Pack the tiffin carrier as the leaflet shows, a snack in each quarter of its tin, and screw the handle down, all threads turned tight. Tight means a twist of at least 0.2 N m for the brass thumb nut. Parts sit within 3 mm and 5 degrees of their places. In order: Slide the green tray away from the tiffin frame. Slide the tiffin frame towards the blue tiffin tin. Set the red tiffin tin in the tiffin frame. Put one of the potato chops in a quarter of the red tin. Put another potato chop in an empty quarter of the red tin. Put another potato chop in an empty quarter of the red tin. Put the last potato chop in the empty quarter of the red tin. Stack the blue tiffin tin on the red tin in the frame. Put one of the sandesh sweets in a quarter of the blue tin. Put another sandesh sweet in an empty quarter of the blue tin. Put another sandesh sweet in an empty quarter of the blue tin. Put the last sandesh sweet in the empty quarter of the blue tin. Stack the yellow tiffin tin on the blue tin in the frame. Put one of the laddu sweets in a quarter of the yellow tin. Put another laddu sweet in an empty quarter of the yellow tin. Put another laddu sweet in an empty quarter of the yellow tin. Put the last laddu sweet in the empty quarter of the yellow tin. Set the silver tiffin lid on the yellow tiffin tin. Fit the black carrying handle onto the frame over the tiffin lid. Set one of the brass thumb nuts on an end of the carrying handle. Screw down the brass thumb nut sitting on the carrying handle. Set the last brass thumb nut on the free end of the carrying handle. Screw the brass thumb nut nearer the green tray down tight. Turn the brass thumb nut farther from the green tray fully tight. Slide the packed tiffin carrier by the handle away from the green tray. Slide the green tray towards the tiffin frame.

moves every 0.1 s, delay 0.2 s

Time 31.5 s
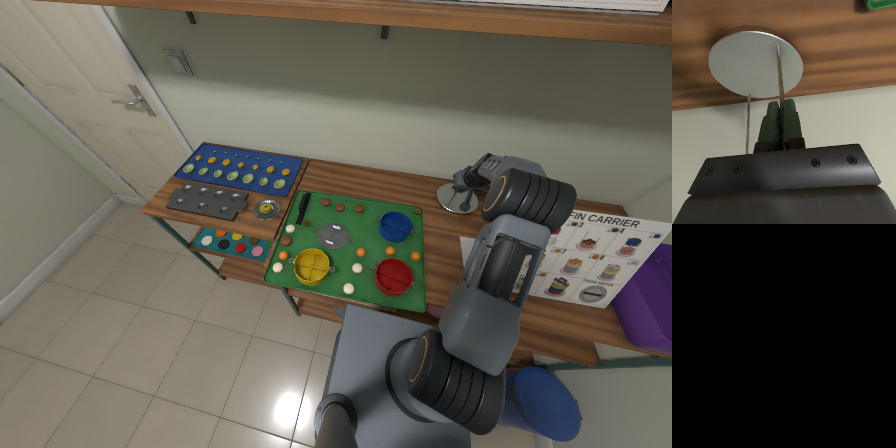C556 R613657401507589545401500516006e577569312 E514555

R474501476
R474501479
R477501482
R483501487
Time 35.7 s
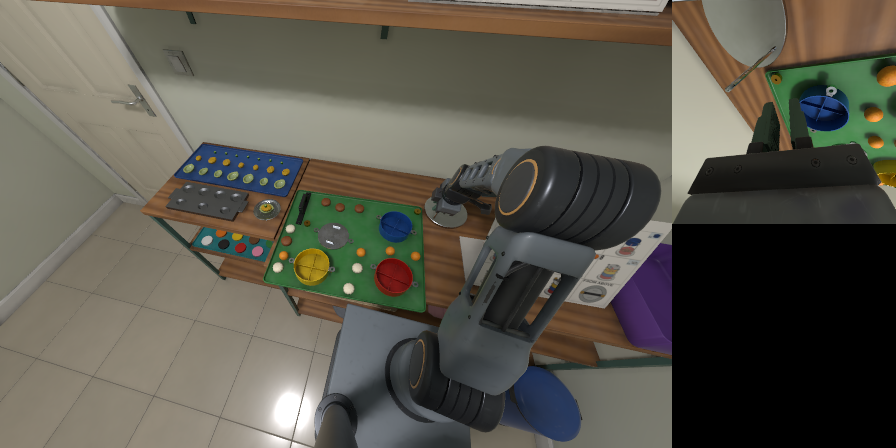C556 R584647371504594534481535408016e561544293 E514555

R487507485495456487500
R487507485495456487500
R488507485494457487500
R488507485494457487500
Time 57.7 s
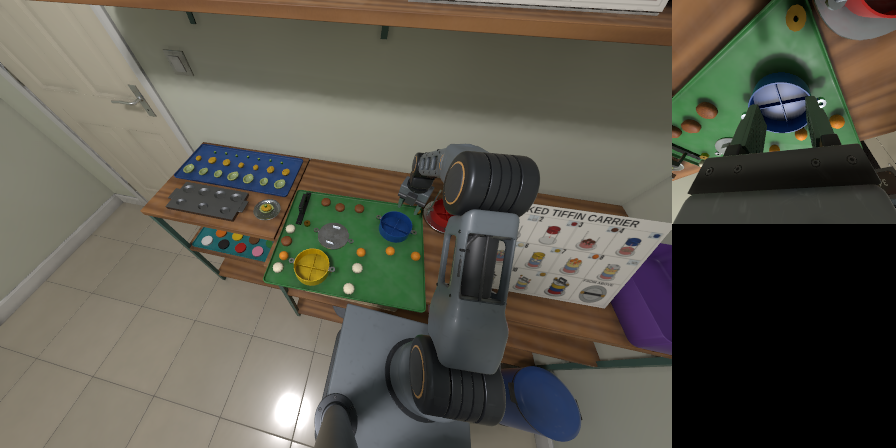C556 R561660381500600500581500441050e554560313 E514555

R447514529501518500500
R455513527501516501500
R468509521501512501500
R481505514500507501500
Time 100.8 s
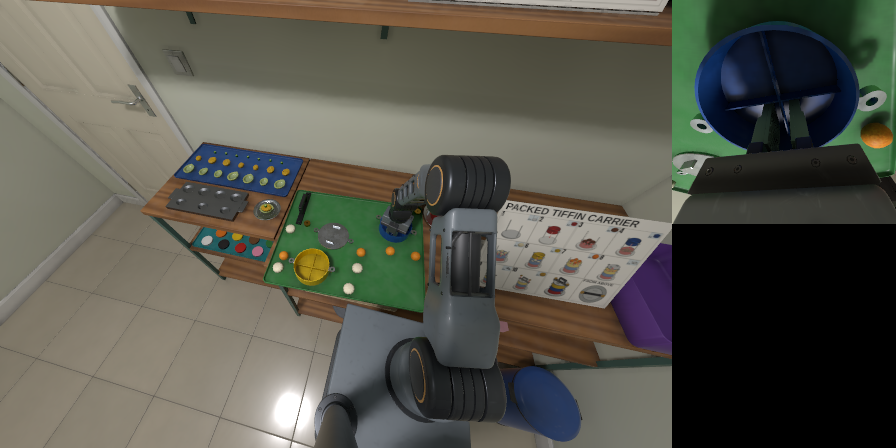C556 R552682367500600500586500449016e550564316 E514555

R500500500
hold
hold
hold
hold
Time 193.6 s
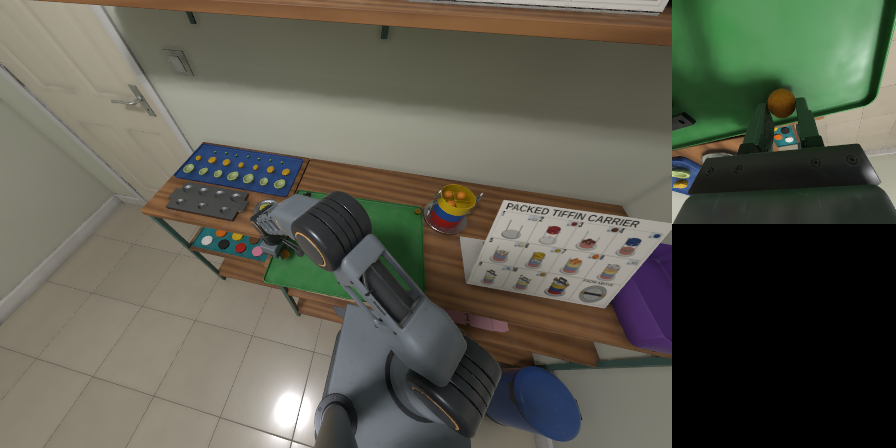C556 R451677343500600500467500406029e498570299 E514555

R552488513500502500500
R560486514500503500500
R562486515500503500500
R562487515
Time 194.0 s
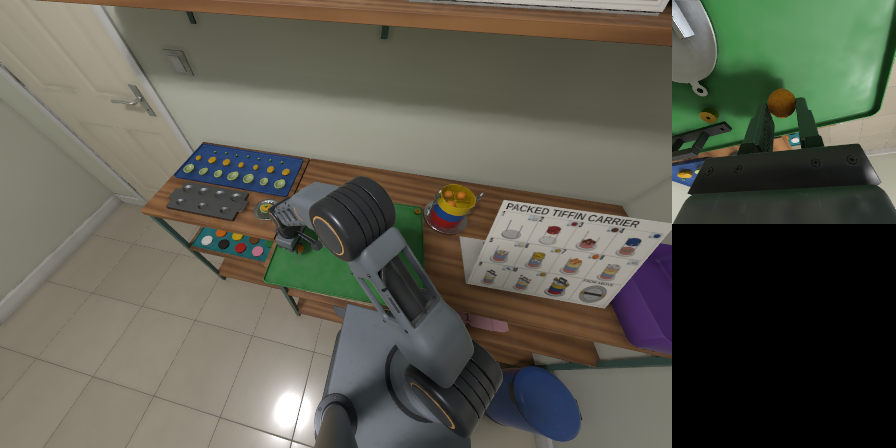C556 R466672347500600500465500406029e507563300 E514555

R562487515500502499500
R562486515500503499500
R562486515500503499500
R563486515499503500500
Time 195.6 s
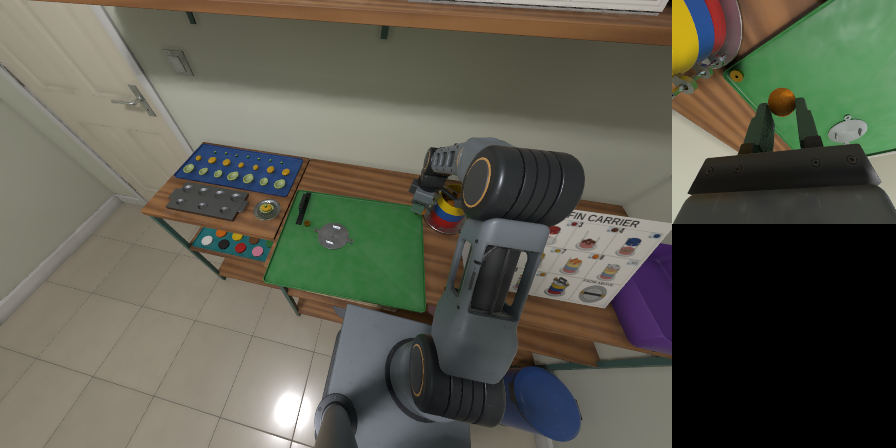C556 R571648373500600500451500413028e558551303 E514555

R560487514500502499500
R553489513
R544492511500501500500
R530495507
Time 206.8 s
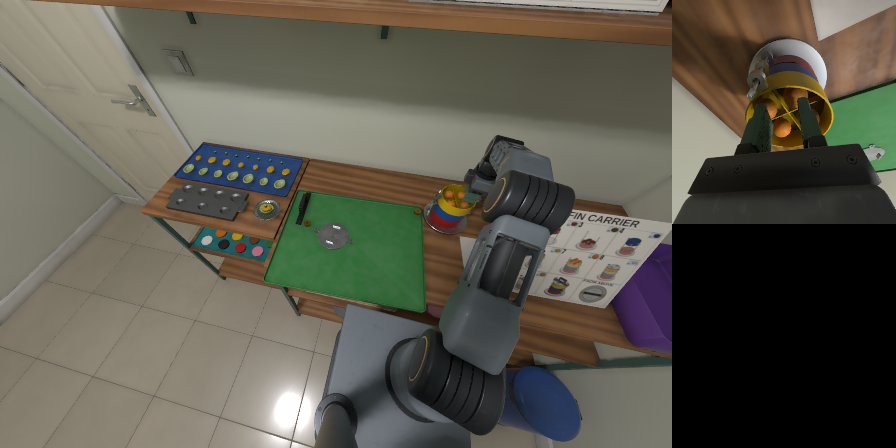C556 R616649385500600500459500409033e579571313 E514555

R448493489499478500500
R441500488499478500500
R442504488500483500500
R452507490500490500500
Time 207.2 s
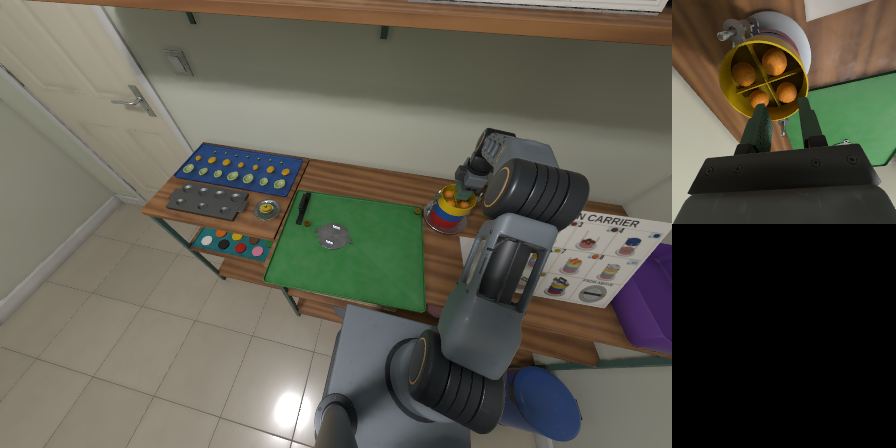C556 R601642382500600500478500402039e571561309 E514555

R463508492500493500500
R468509493500487501500
R466509493499479501500
R455512491499476500500
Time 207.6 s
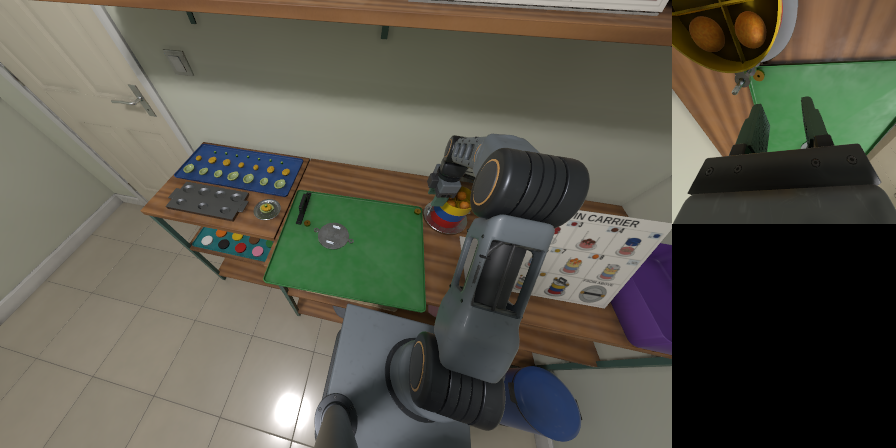C556 R581645377501600500497500400041e561553305 E514555

R444515489500476500500
R438517487500476500500
R438516487500476500500
R438517487500476501500
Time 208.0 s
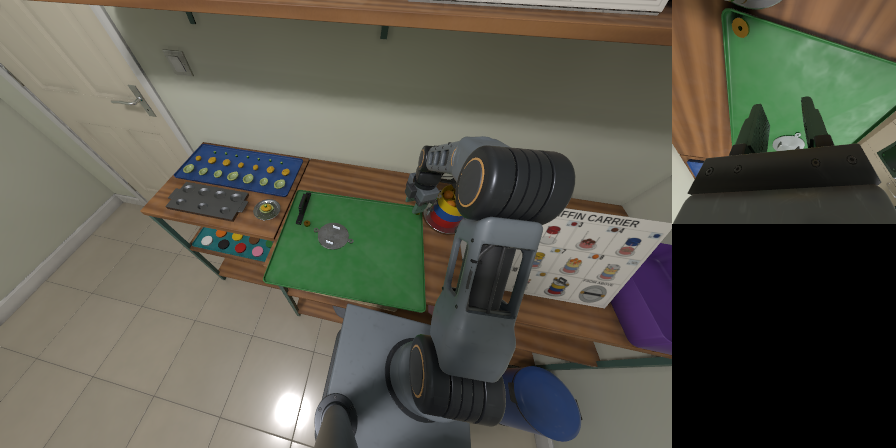C556 R562650373500600500530500404041e553551304 E514555

R437517487500476501500
R437517487500476500500
R437517487500476500500
R437517487500476501500
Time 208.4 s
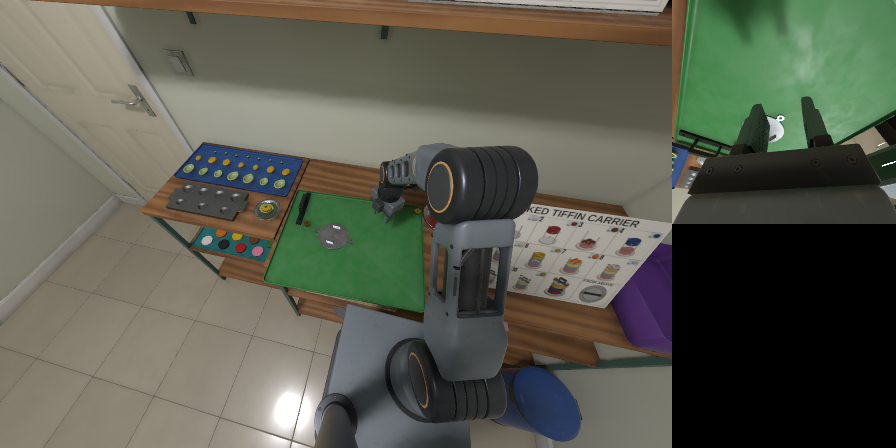C556 R535657367500600500561500421041e542551304 E514555

R439516488500477501500
R446514489500480500500
R455512491500483500500
R469508494500488501500
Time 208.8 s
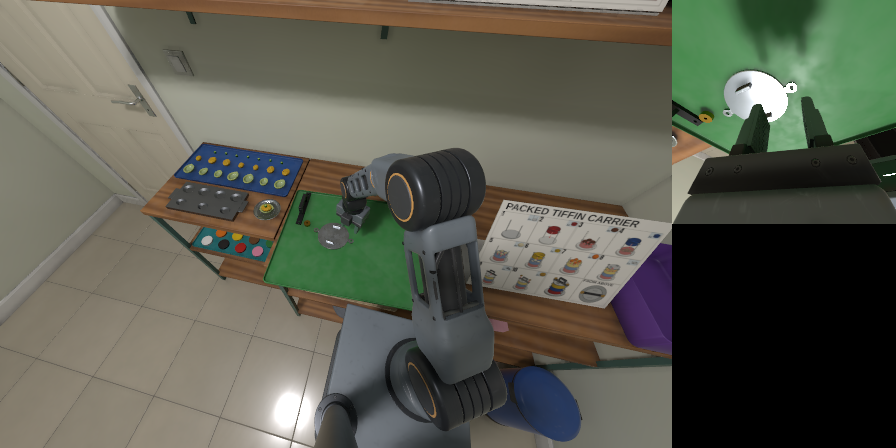C556 R509664361500600500585500447041e529554304 E514555

R481504497500493501500
R491502499500497501500
hold
R500500500500500500500
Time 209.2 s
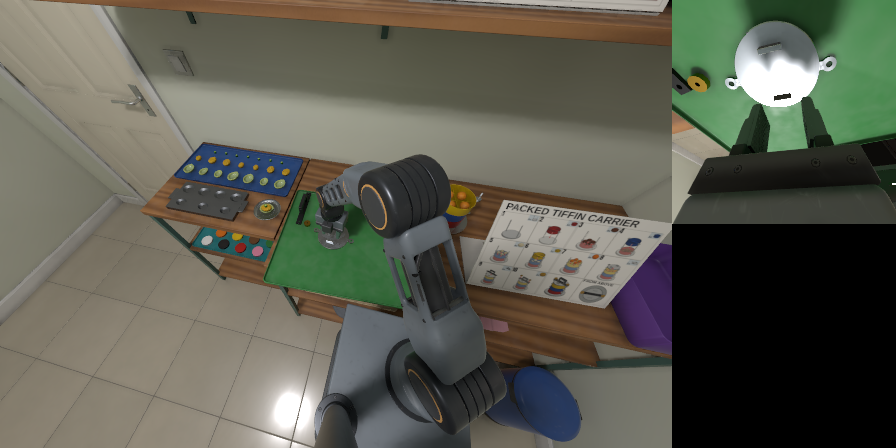C556 R495668358500600500593500464041e522557305 E514555

hold
hold
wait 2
R500509501
R500518501
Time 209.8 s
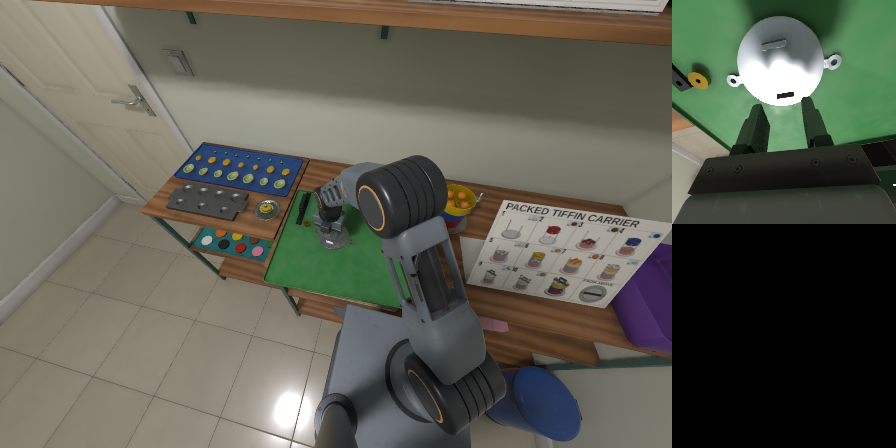C556 R494668358500600500594500465041e521557305 E514555

R500524501
R500525500
R501522500
R500517500
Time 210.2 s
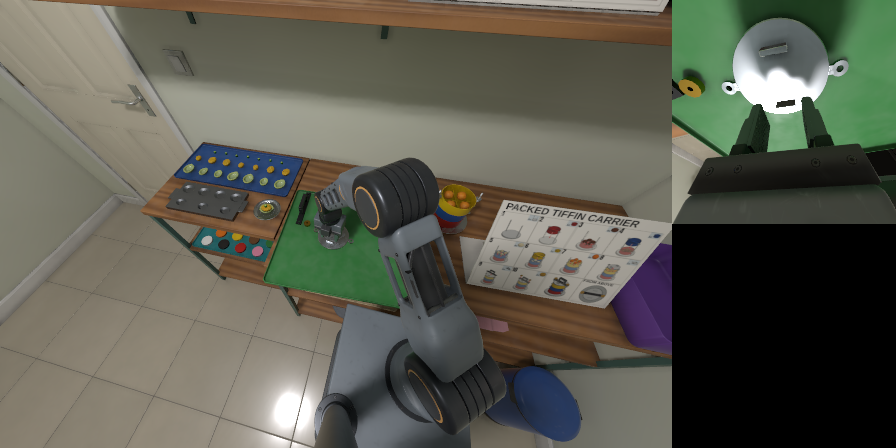C556 R494674358500600500594500465041e520561307 E514555

R500509500
hold
hold
R500499500500501500460
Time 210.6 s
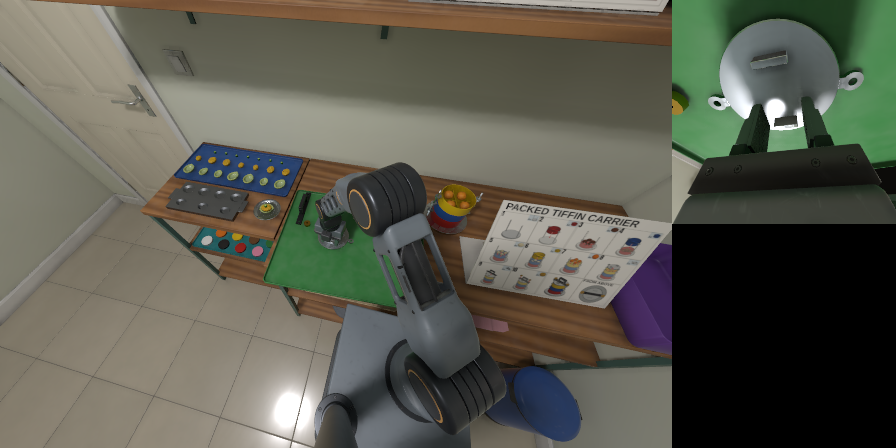C556 R494682358500600500594500465041e518565311 E514555

R500500500500501500460
R500500500500500500460
hold
hold
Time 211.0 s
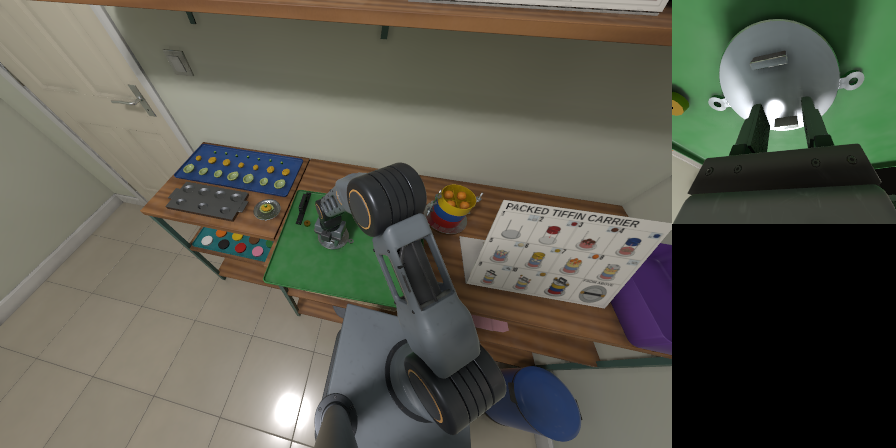C556 R494682358500600500593500464041e518565311 E514555

R500500500500500500467
hold
hold
hold
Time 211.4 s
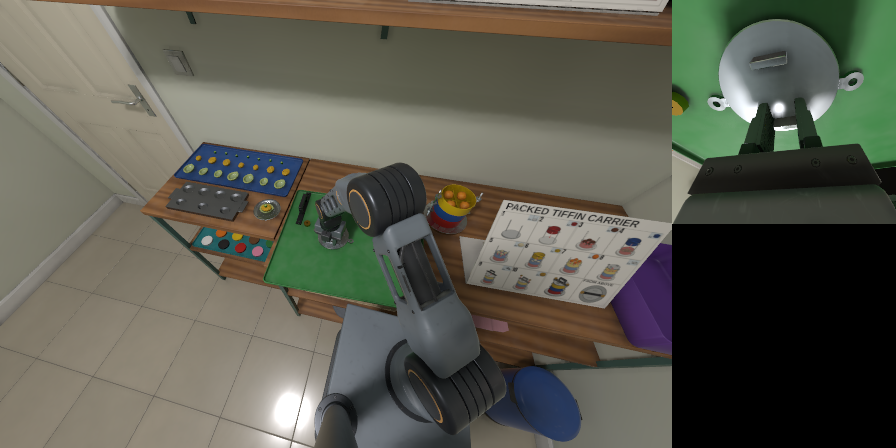C556 R494682358500600500593500464027e518565311 E514555

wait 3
R503493501
R506485502
R514482504500499500500
R524483506500498500500
R537481509500497500500
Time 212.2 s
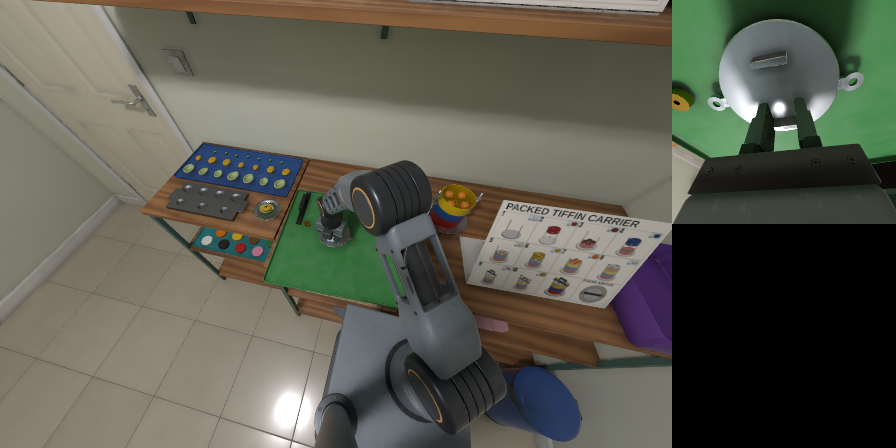C556 R495678359500600500594500465027e520564310 E514555

R549477512500497500500
R556474514500497500500
R557473515500496499500
R557472514500496499500
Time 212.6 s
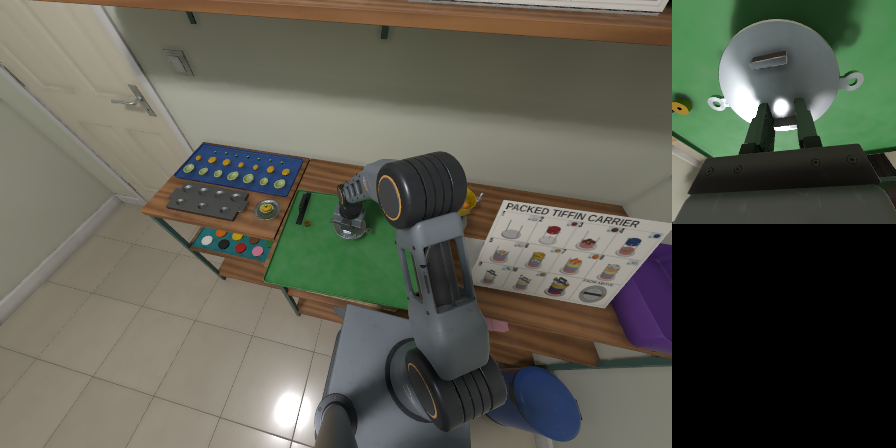C556 R513669363499600500595501469027e529558308 E514555

R558472514500496499500
R558472515500496499500
R558473516500496499500
R557473515500497499500
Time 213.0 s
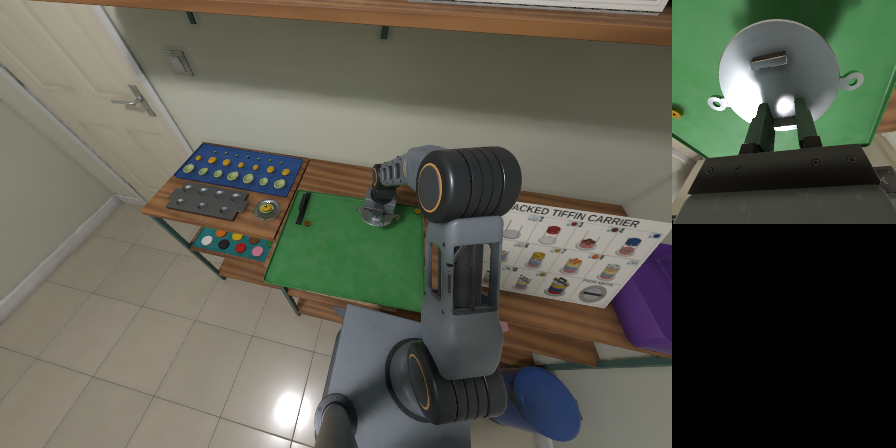C556 R537658370500600500597500474027e541552306 E514555

R558473514500497499500
R558473515500496500500
R556475515500495500500
R554482514500496499500
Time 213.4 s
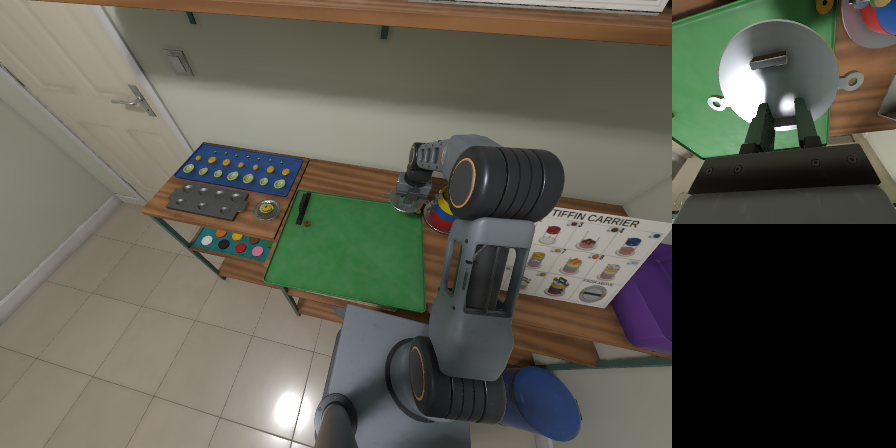C556 R561646376500600500598500479027e552551304 E514555

R553490513500497499500
R556496514500497499500
R558499516501497500500
R553502514501497500500
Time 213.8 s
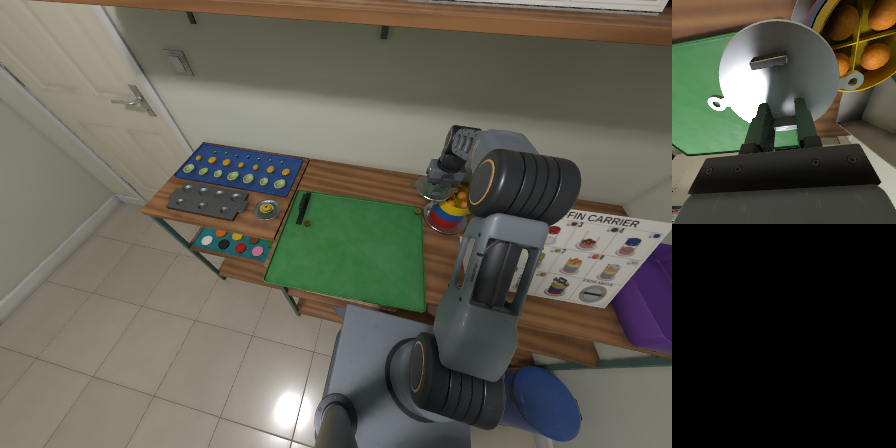C556 R584640383500600499599500485027e562555307 E514555

R544503511500497499500
R530504508500498499500
R518504505
R508503502
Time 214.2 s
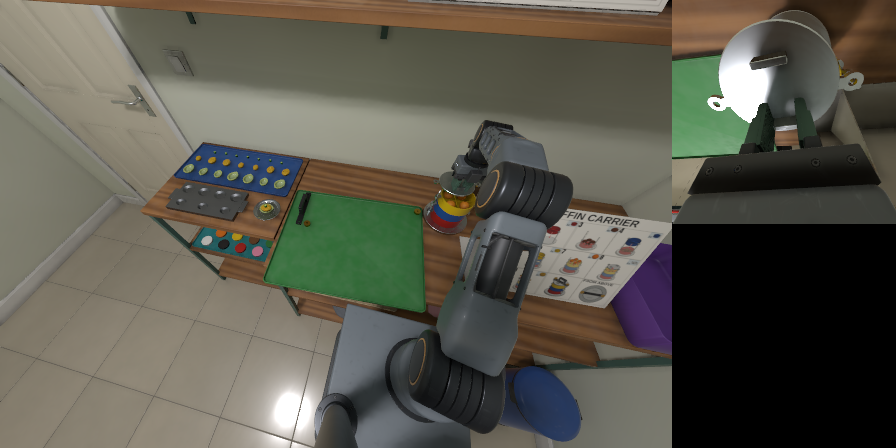C556 R605641388500600499599500490027e572566312 E514555

hold
hold
hold
R500499500500499500500
hold
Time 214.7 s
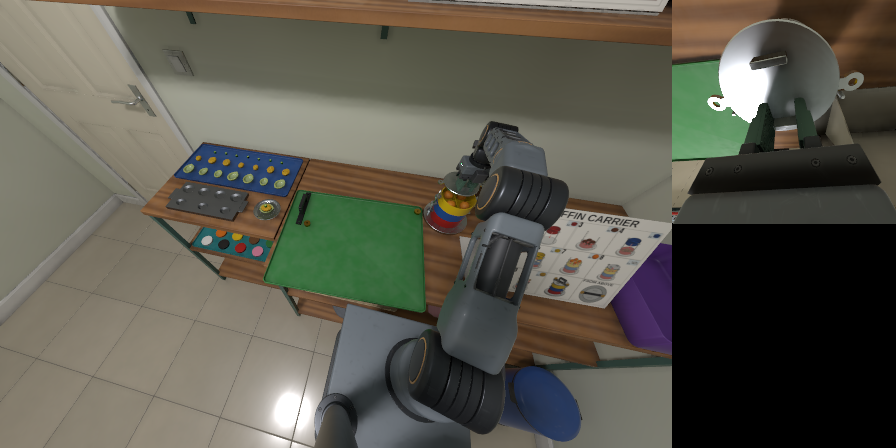C556 R609642389500600500599500490027e575570314 E514555

hold
hold
R499499492
R498499484
R499502482499500500500
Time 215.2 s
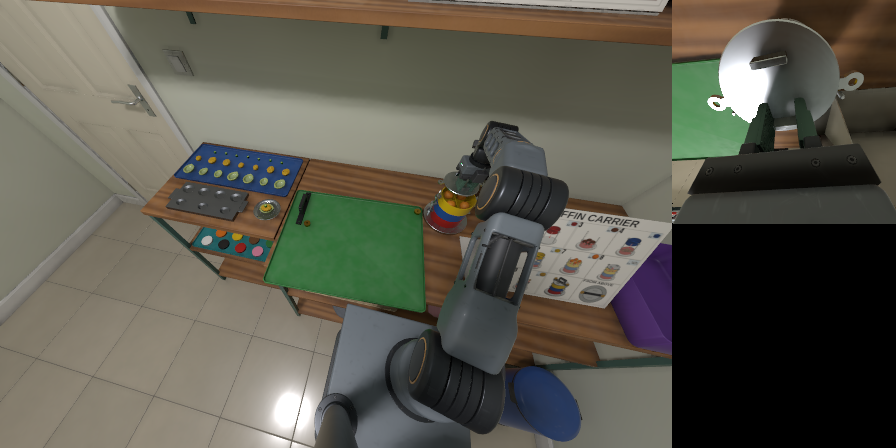C556 R609642389500600500600500491027e575570314 E514555

R499506486
R500509493
R500510497
R500510500
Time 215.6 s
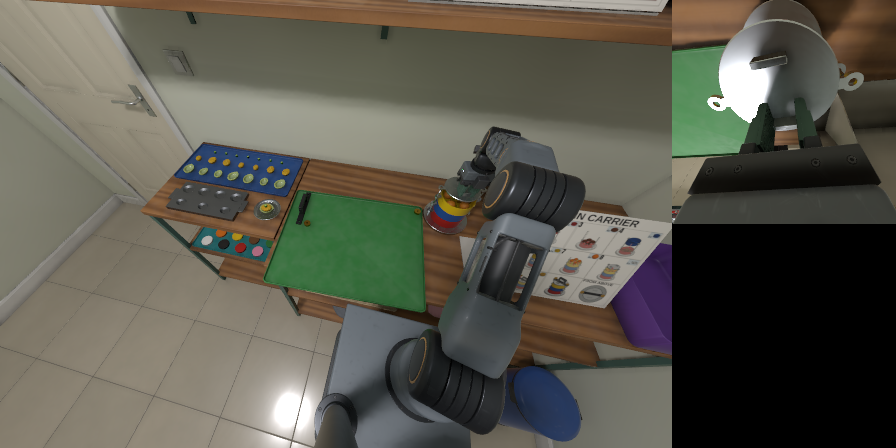C556 R608643383500600499600500491027e574564310 E514555

R500509500
R500505500
hold
hold
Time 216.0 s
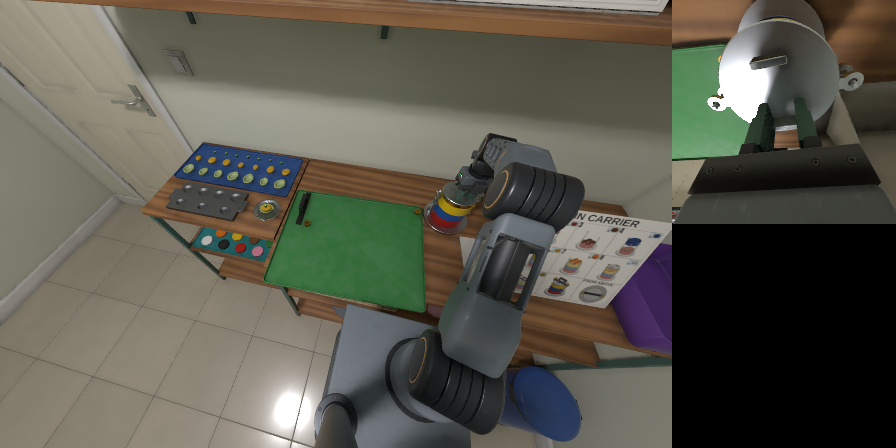C556 R608647382500600498600500491027e575565311 E514555

R500502500
R500505500
R500506500
R500505500
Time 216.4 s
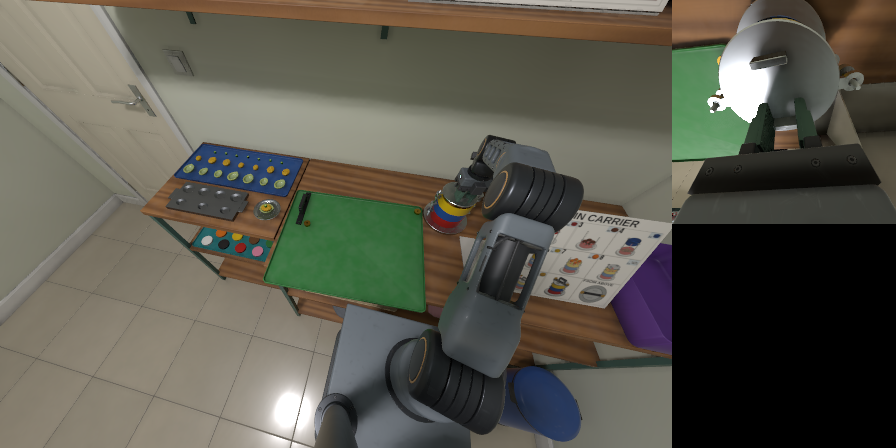C556 R608648382500600499600500491027e575566311 E514555

R500503500
hold
hold
R500501500500500500510
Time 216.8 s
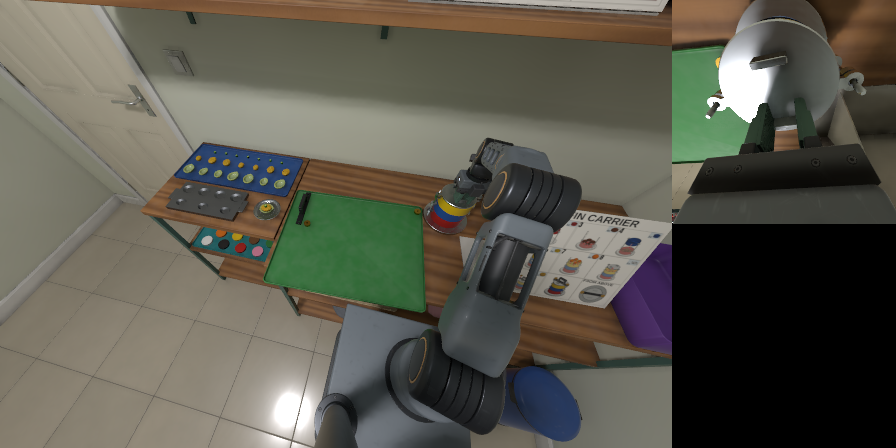C556 R608650382500600499600500491027e575566312 E514555

R500501500500500500509
hold
hold
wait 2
R499495500
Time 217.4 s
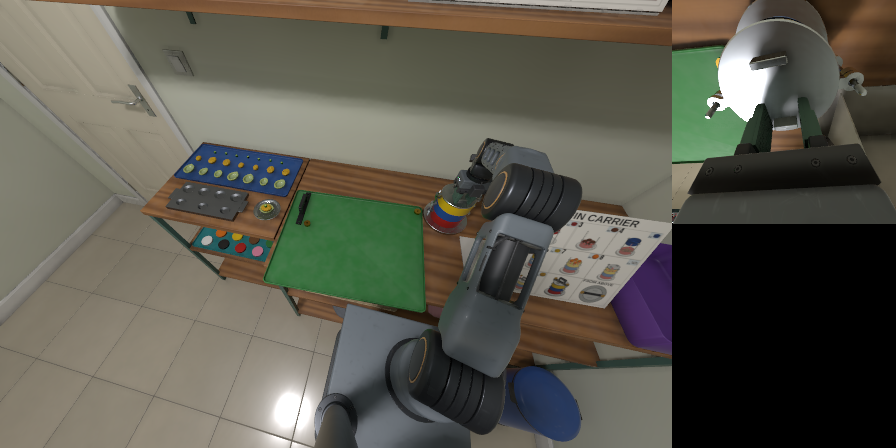C556 R608650382499600499600500491036e575566311 E514555

R499486500
R497481501500499500500
R493481501500498500500
R480487502500494501540
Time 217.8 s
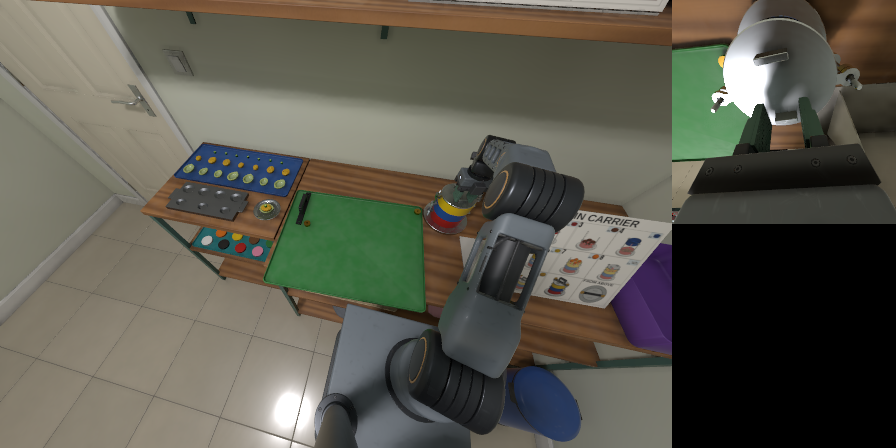C556 R608647382500600499600500491036e575565311 E514555

R462493504500489501540
R448497506500485501540
R440498507501481502540
R440500506501483502540
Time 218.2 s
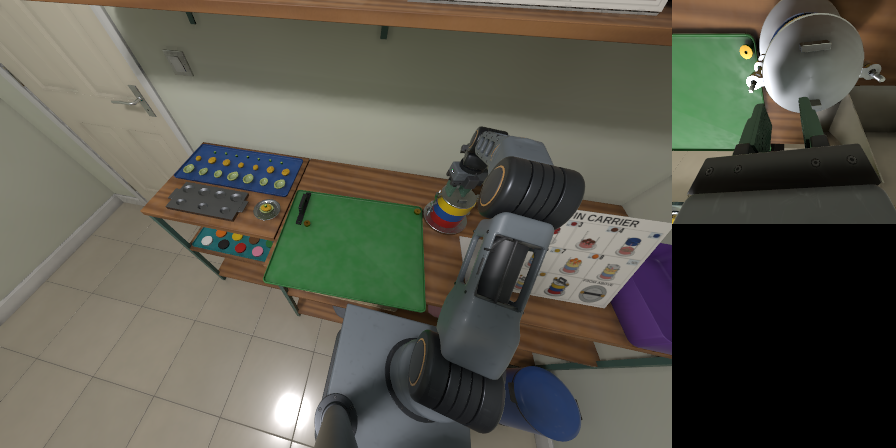C556 R596642383499600499600501503036e570561310 E514555

R446503505501490501540
R453506505501492501532
R458507505501487502500
R455509505501483502500
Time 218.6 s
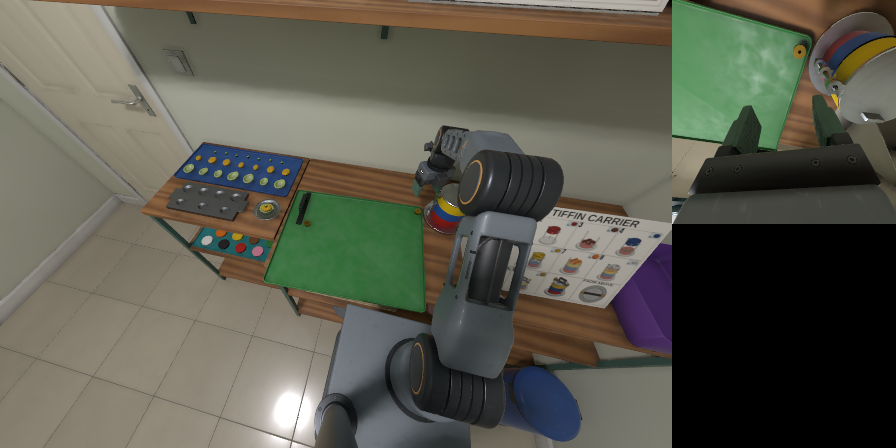C556 R572642385497600500597503523069e560557309 E514555

R445511506502481501500
R438513508503481501500
R435513507502481502500
R435513507502482502500
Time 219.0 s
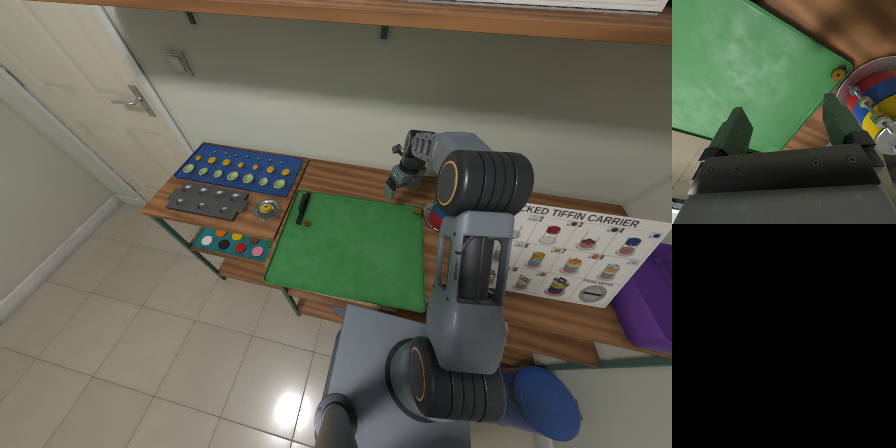C556 R551647388495600501588503547088e551558311 E514555

R435513507502482502500
R435513508502481501500
R435513508502481501500
R435513507503482502500
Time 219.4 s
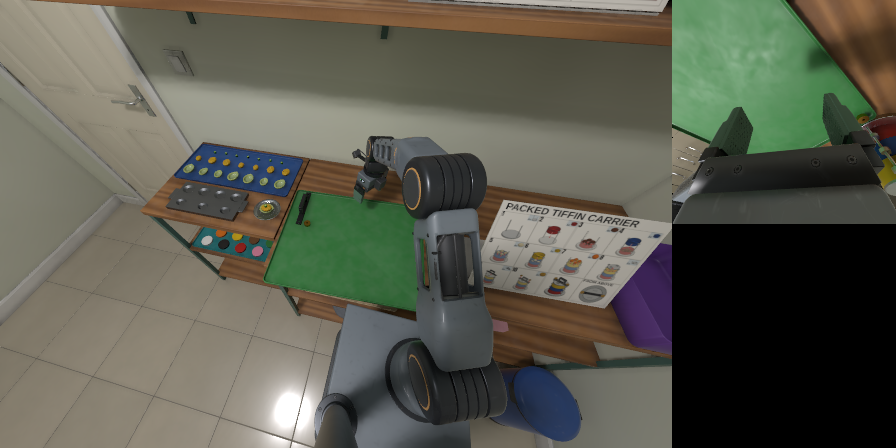C556 R523652391492600502572504569088e540562314 E514555

R435512507503482502500
R435512508502481502500
R435513508502481502500
R440512507502483502500
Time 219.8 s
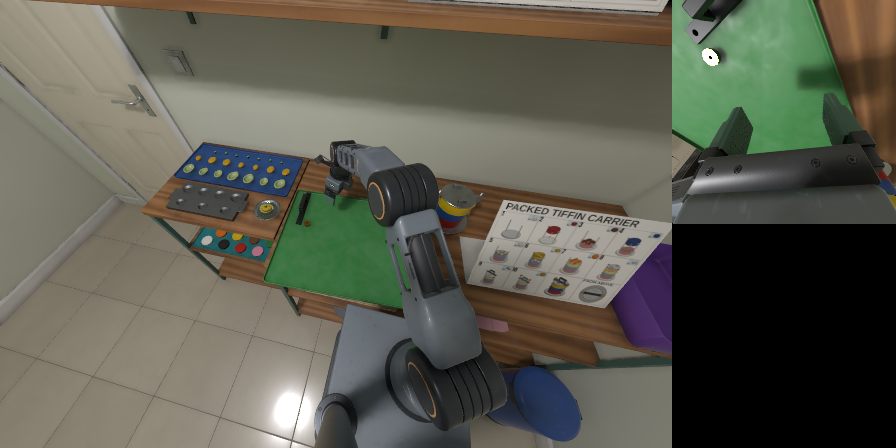C556 R495658393490599503551502586088e527571318 E514555

R448510505502485501500
R460508504502489501500
R474505503501493501500
R487502502501496501500
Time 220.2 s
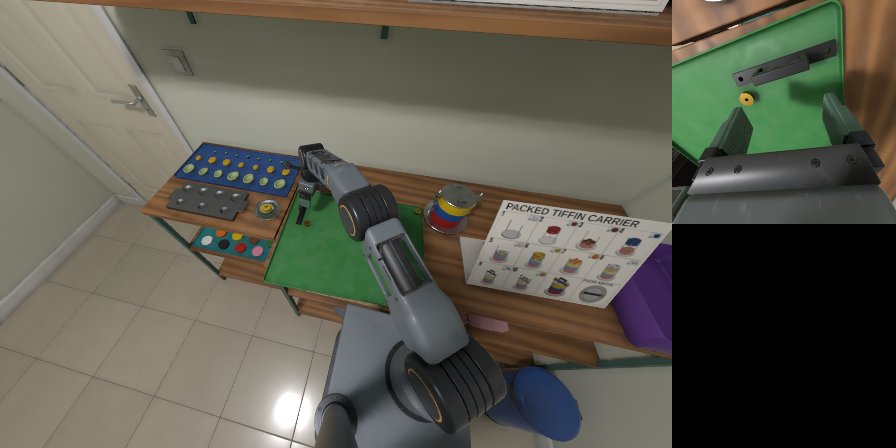C556 R471663395488599503528501596088e515588321 E514555

R495501501
hold
hold
hold
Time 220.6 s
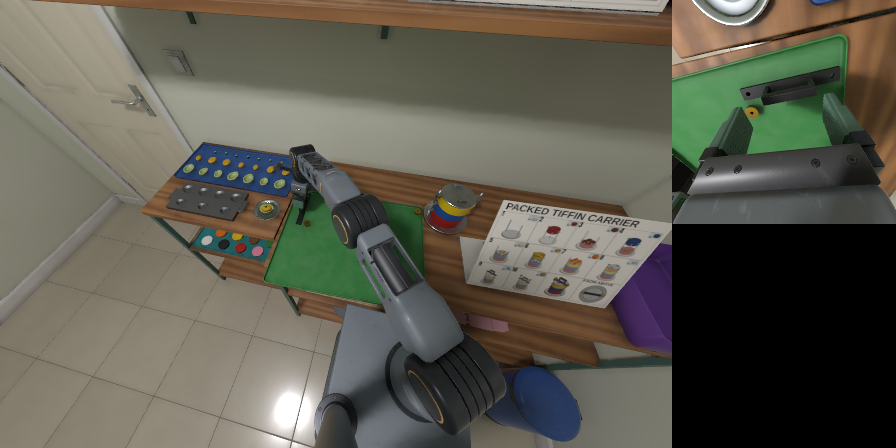C556 R466664396486599503523500597088e511596321 E514555

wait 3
R499503502500499502500
R498506504501498504500
R498510505501497504500
R498513504501497504500
R498517503
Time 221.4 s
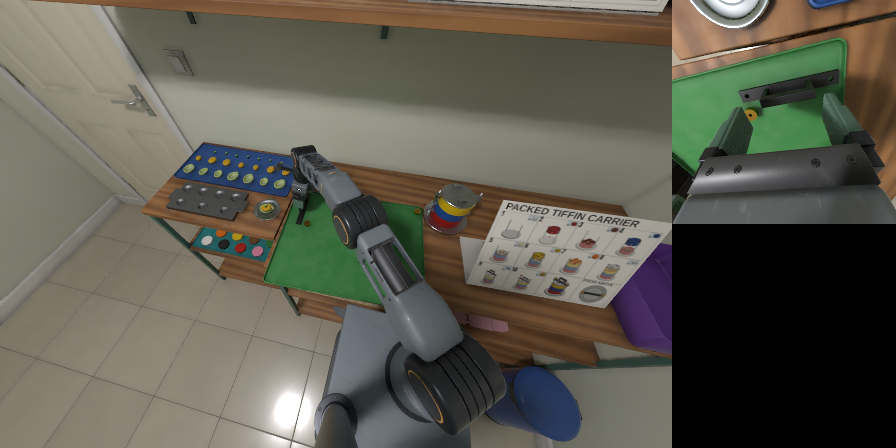C556 R465665397484599504522500598088e512597322 E514555

R499520501
R500517500
R500512500
R500506500
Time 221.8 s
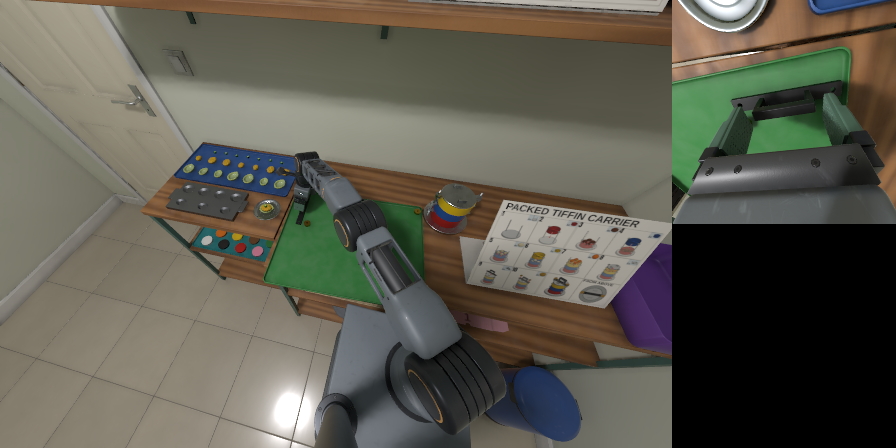C556 R465672398480598504519500598088e512603323 E514555

R500502500
hold
R500500500500500501460
R500500500500500501460
